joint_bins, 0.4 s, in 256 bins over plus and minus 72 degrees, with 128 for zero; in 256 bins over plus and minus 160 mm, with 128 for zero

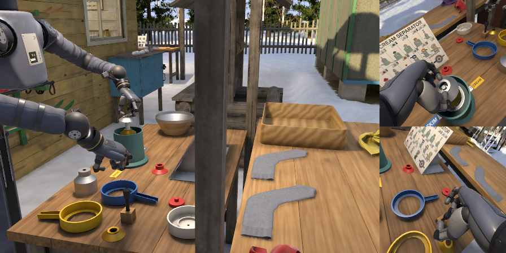R joints 18 73 -43 99 98 -35 -16, 455 -337 175, -13 28 -95, 91 42 0, 28, tips 16 17 106, 16 77 107, 6 43 74, -10 40 66, -22 39 59. L joints 35 58 -59 118 60 -47 25, 434 142 213, -17 -25 -95, -84 54 0, 18, tips 18 -24 107, 17 -69 109, 6 -45 63, -10 -43 56, -22 -42 51. Torso joints 811. Base. Camera 669 -1314 614, 3 96 -29, 100 -3 -1

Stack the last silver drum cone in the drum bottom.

119 115 134 97 148 126 92 74 128 128 128 128 128 128 128 128 128 128 128 128 128 128 128 128 128 128 128 128 128 128 7 128 128 128 128 128 128 128 128 128 128 128 128 128 128 128 128 128 128 128
